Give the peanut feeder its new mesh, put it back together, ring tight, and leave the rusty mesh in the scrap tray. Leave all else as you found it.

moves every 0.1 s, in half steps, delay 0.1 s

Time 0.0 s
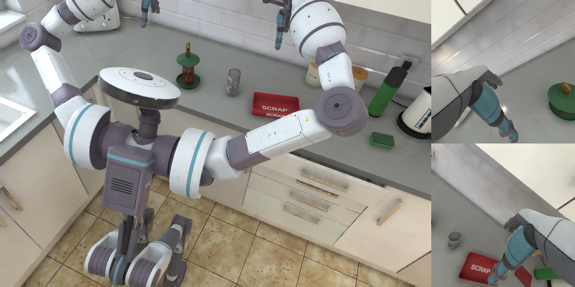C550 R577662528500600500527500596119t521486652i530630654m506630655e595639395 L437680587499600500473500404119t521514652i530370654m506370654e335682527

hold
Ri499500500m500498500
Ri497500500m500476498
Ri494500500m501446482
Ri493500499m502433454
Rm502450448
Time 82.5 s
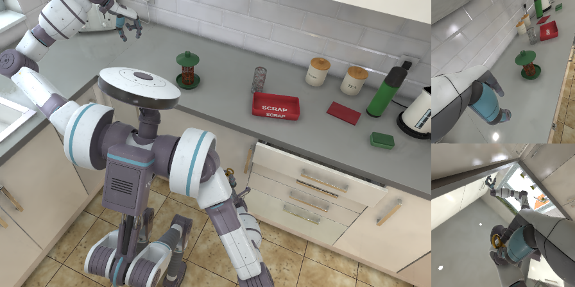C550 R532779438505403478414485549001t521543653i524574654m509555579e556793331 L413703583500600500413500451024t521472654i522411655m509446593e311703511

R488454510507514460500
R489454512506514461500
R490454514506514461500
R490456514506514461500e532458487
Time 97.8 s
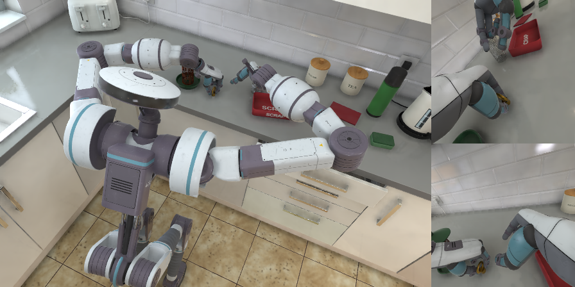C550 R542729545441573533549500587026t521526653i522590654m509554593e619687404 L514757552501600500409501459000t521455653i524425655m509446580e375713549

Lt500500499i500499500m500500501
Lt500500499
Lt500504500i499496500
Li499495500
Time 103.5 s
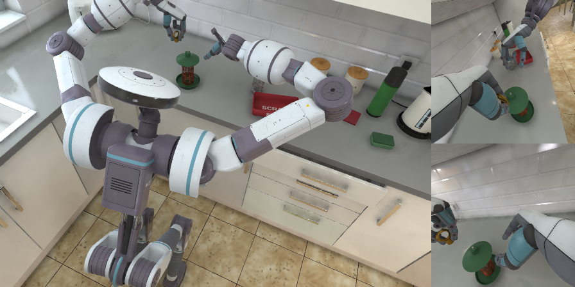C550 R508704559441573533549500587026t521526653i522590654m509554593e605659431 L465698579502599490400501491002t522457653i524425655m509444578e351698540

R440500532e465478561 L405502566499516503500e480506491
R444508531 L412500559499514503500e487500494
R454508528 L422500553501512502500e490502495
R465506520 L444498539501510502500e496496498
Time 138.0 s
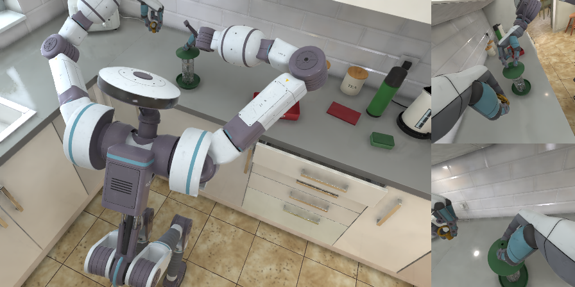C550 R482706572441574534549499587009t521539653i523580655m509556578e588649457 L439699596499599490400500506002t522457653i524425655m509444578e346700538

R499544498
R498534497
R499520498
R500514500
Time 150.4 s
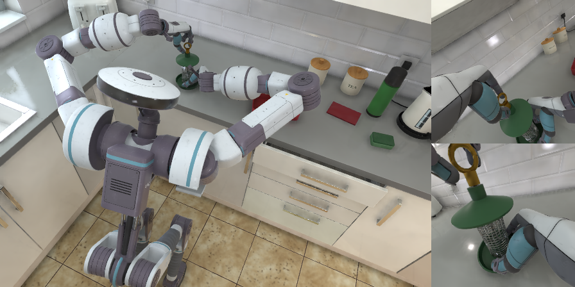C550 R485755571440572536549497587046t525511653i521602655m508554592e597684471 L480706571520595523440531426015t522466653i523417655m509445593e343700536

L493506464499460503500e539464513
L482506476499460503500i500502499e533468510
L473506491499460503500i500503499e528470506
L472504508499460503500e528472506
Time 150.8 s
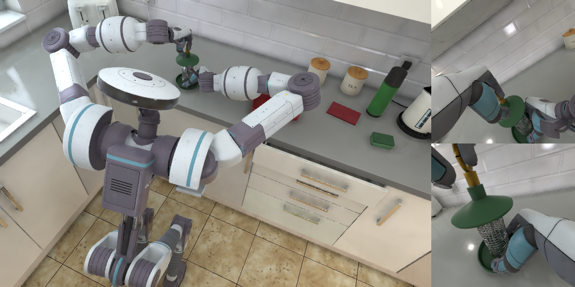C550 R485755570440571536549497587046t525512653i521602655m508554592e597684471 L480706563513595528462531413016t522466653i522416655m509445593e350693539

Ri496502499 L479506526499460503500i500501500
Rt486498499 L493506538498460501500
L508510545497458502500e559474517
L525508543497458502500e575450513
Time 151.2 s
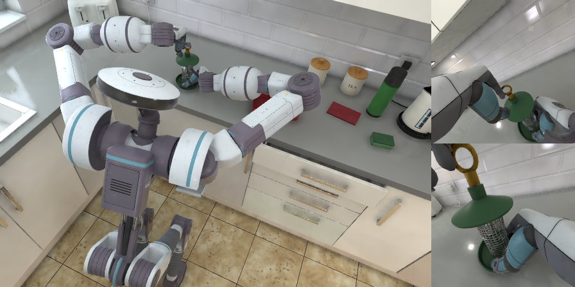C550 R485755570440572536549497587046t525512653i521604654m508554592e597684471 L474706565505595531488532406014t522466653i523420654m509445593e356689541

L541506538498460504500i500498500e586432508
L545506526499460503500i499497500e593430504
Ri496501500 L541506516499460503500e589440502
L533506510499460503500e583430492
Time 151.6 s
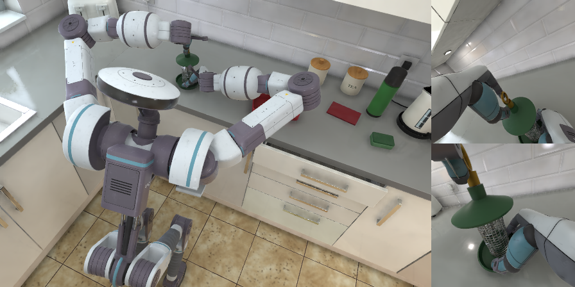C550 R485755570440572535549498587046t525512653i521603654m508554592e597684471 L480706571496595530515530406014t522466653i523418654m509445593e372678543

L524506508499462503500e573412477
L517504508499460503500i500501500e567398464
L513504508498460501500e567404459
Rt485498499 L514502510498460501500i500502500e568414458
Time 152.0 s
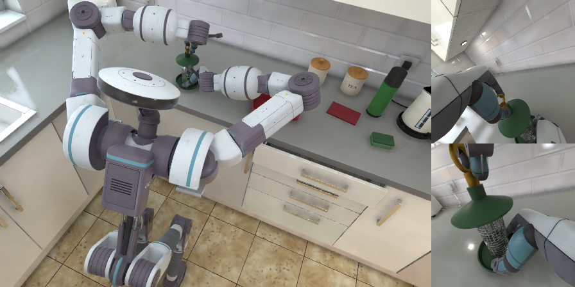C550 R485755570440572536549498587046t525512653i521603654m508554592e597684471 L484707571487595528540531414016t522466653i523416655m509445593e387662539

L513504513498460501500e571426459
L513504513498460501500i500503500e572436461
L513504513498460501500e572444461
Rt485497499 L510504512498470501500i500503500e558458468
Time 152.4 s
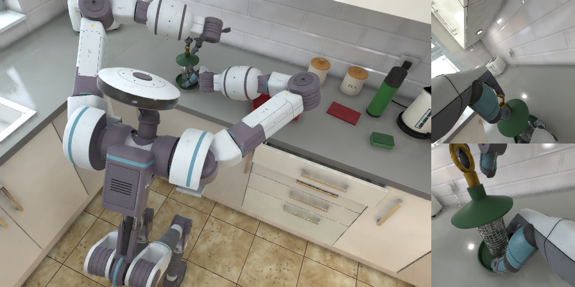C550 R485755570440572536549498587046t525512653i521603654m508554592e597684471 L485706572480595523562531428015t522466653i523416655m509445593e400647531

L507504510500484500500e531480482
Li500503499e508494495
Ri496502500 L503506508
Li500503499
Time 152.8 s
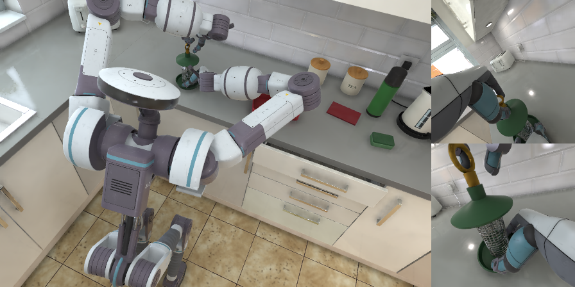C550 R485755570440572536549498587046t525512653i521603654m508554592e597684471 L486706573477595521572531438015t522466653i523417655m509445593e408641527

L508506505
L518502495498500501500
L531500485e530488488
L529502474e529482482
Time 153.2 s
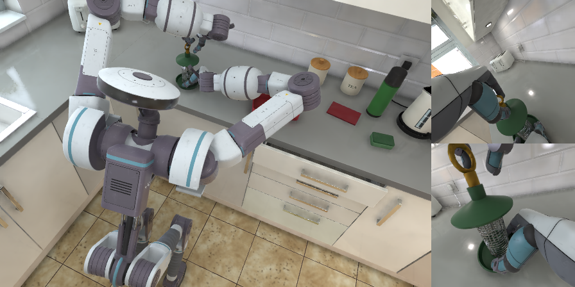C550 R485755570440572536549498587046t525512653i521603655m508554592e597684470 L487706572477595520572531438015t522466653i523418655m509445593e409641527

L515502469e514480481
L494504468e494484487
Ri495503500 L477504475i500501500e480484491
L466506488i500499500
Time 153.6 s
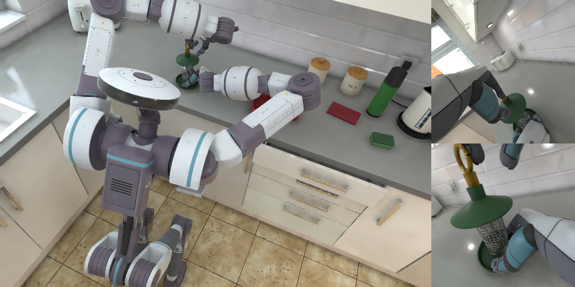C550 R485755570440571536549498587046t525512653i522603655m508554592e597684471 L490706565477595521572531437014t522466653i523420654m509445593e412638524

L462506503
L464508521i499497500
Rt489499499i497502499 L472508535i499496500
Rt494505500i499496500m501500499 L487508546i499496501
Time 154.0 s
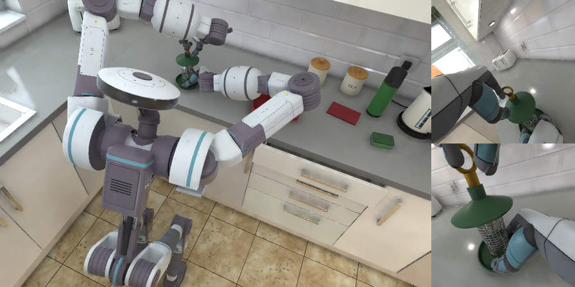C550 R485755570440571536549497587046t525513653i522603655m508554592e597684471 L483705563477595521572531437013t522466653i523421654m509445593e405637524

Rt496511499i500490499m501500496 L503506548i499496501
L521506539e520504501
Rt495508500i499492500m500500496 L530504528
Rt494503500i498495500m500500496 L518504517
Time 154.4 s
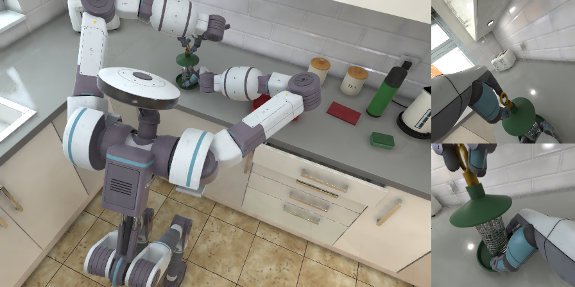C550 R486756570440572536549497587042t528516653i524602655m509554589e597684470 L482706571477595520572530438015t522466653i523416655m509445593e405638525

Rt493501500i498497500m500500496 L499504510
Rt492499500i497498500m500500496 Li501504499
Rt492498500m500500499 Li501504499
Ri497499500m500500501 Li500504499
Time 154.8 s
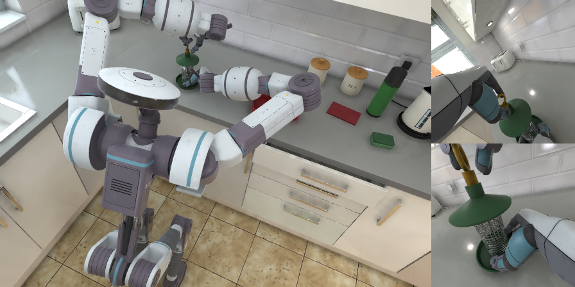C550 R486756570440572536549497587041t529517653i525602655m509554585e597684470 L484706572477595520572531438016t522466653i522415655m509445593e406638525

Rt492497500m500500503
Ri497500500m500500503 Li500504500
Rm500500503 L500504507498496497500t500497500i500501500
Rm500500503 L498502508496488493500t500495500i500500499
L497502509492480488500i500500499
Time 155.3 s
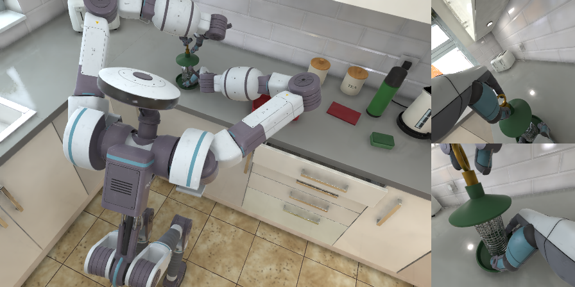C550 R486756570440572536549497587041t529517653i525602655m509554587e597684470 L484706572477595520573530438015t522466653i523416655m509445593e406639525

Rt492496500m500500502 L497502509490474485500t500497499i501506499e497508507
L495502510489470483500t501488496i502517497m500501497e498504504
L495500510489470483500t502476491i504528491m500501496e497502502
Rm500500501 L495500510489470483500t500503501i500497501m500500501e494504502
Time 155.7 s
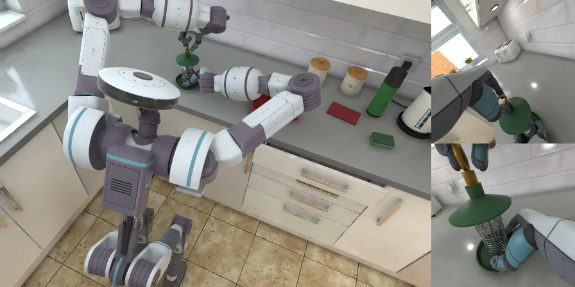C550 R486756570440572536549497587041t529517653i525602655m509554590e597684470 L483705572485598512584519450006t522459652i523422654m509445592e405640527

L495500510489470483500t500498500i501505498m499500500e492504503
L498500511489472483500t500498500i501505498m500500496e491506504
L497502509490474485500t502481493i503519493m500500496e489506505
L495504508493482490500t503475489i505524489m500500496
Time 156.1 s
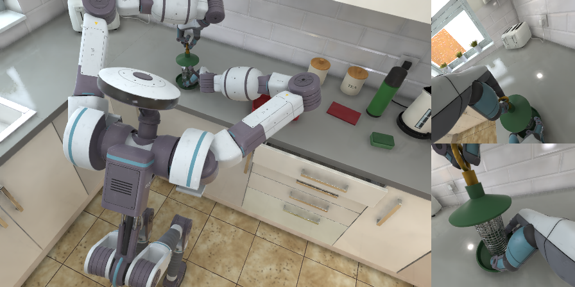C550 R486756570440572536549497587041t529517653i525602655m509554591e597684470 L482705572495600503594505468000t522451650i525430652m508446590e404641527

L498502508497492495500t502481491i504521491m500500496
L501502509499498498500t502480491i504519491
Lt503479491i504520491m500500496
Lt503478490i504521490m500500496
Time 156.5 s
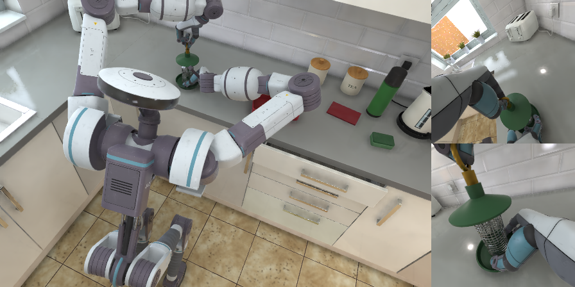C550 R486756570440572536549497587041t529517653i525602655m509554591e597684470 L482705572500600500597500476000t523446648i526436650m509446584e403642528

Lt503477490
Li504522489m500499497
hold
Lt504476489i504523489m500499498
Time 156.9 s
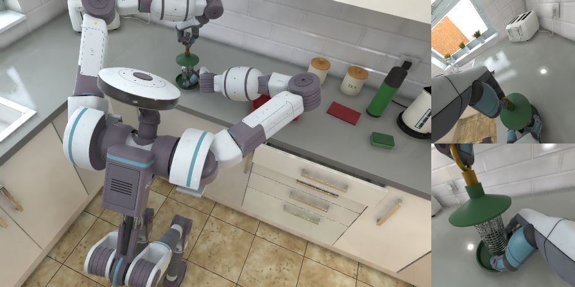C550 R486756570440572536549497587041t529517653i525602655m509554591e597684470 L482705572500600500597500476000t522445649i526436651m509445580e403642528

hold
R495542503
R495544503 Lt504475488i504523488
hold
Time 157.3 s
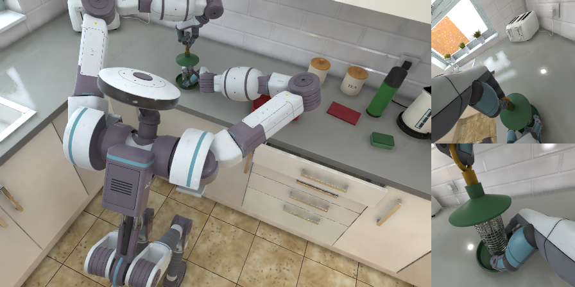C550 R486756570440572536549497587041t530517653i525602655m509554591e597684470 L482705572500600500597500476000t522445650i526437651m509444578e403642528

R495544503
hold
hold
R495546503 L498504508499516498500
R495548503 L498504508499532498500
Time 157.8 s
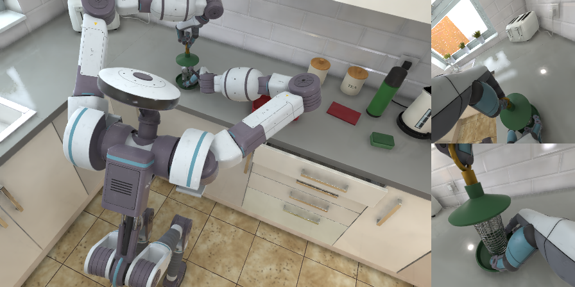C550 R486756570440571536549497587041t530517653i526602655m509554591e597685470 L482705572500600501597501475000t522445650i526437651m509444578e403642528

L498504508499548498500t505474488
L501504509499556498500e451498498
L501504509498562497500e446498497
L501504509498562497500e440502499
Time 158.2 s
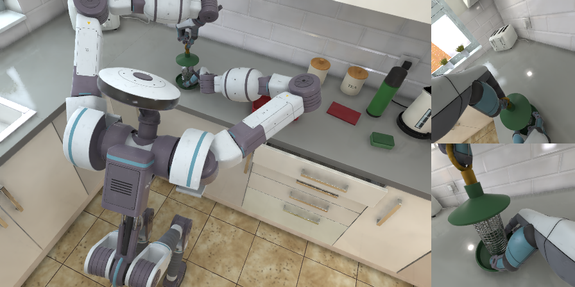C550 R486756570440571537549496587041t531517653i526602655m509554591e597685470 L482704572499600501584501445000t523445650i526436652m509444578e397641527

L501506509498562497500e434514505
L501506509498562497500e429540520
L501504509496564498500e428552525
L502506511496564498500e429566530
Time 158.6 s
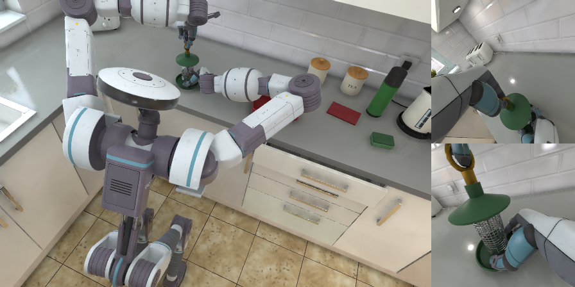C550 R486756570440571537549496587041t531517653i526603655m509554591e597685470 L481704572500600501553501415000t522444650i526436652m509444578e384644528

L504506509499562498500e434566526
L505504508498562497500e435578528
L505504508496562498500e439574523
L505504508496564498500e441582524
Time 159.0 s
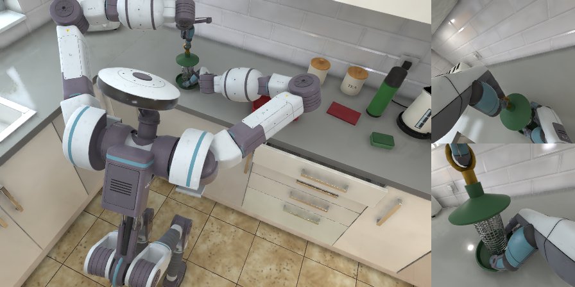C550 R486756570440571537549496587041t531517653i526603655m509554591e597685470 L481704572499600501513501401000t524445650i525435652m509444578e371657533

L506504506496564498500e446570516
L506504506496564498500e451558508
L508504505496564498500e456546502
L508504505496564498500e460542500
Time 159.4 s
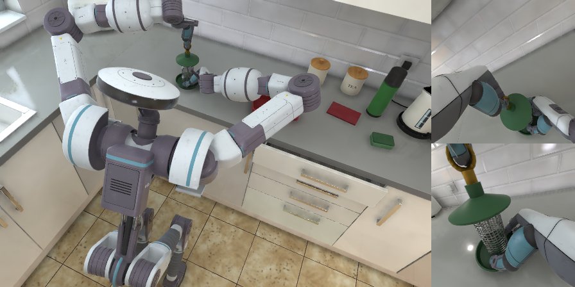C550 R486756570440571537549496587041t531517653i526603655m509554591e597685470 L481704573499600502470501404000t526445650i525434652m509444578e360670536

L508504505496564498500i505527486e465542501
L509504503496562498500e475536502
L511504502494548499500t496476487
L510504501494534499500
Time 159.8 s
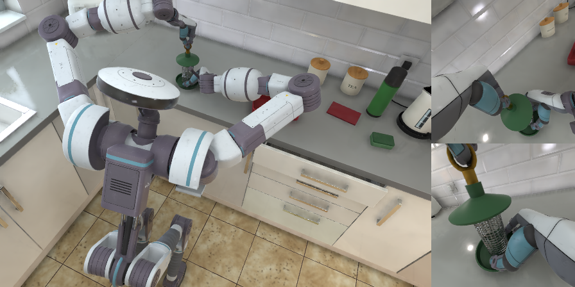C550 R486756570440571537549496587041t531517653i526602655m509554591e597685470 L480704574500600502435502424000t532444650i525434653m509444578e353678536

L511504498494526499500
L509504499494524499500t490477488
L509504499494524499500
L509504499494524499500t492477489
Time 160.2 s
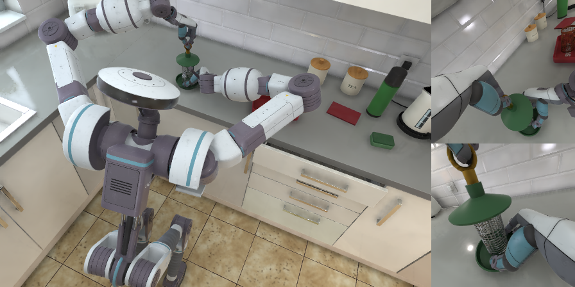C550 R486756570441571537549496587041t531517653i526602655m509554591e597685470 L480704574500600502424501436000t535443649i525433653m509444578e351681536

L509504496494524499500
L511504498496524500500
L509504496496526500500
L508504497496526500500e502508503
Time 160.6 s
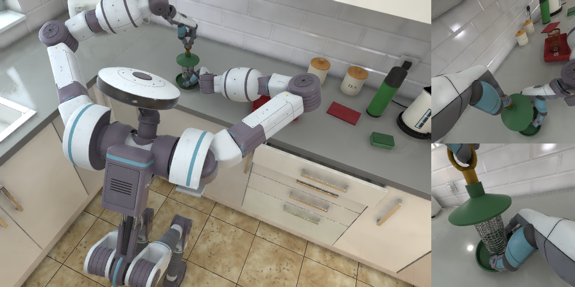C550 R486756570441571537549496587041t531516653i526602655m509554591e597685470 L481704574500600502415501447000t537442649i525433653m509444578e351684537

L508504497496524500500
L503504505500494500500
L503504505
hold
